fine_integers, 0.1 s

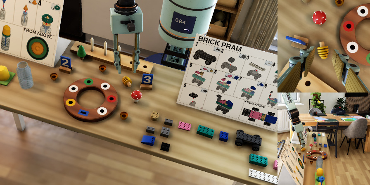R 699 -159 93, 26 16 -95, 41 -91 -4, 48. Camera 1690 69 1123, -64 -10 -76, -27 96 10
69949,-15883,9330,-29366,-6188,-4431,4848

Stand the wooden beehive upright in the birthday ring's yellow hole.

69704,-16080,9330,-28604,-7518,-5407,4847
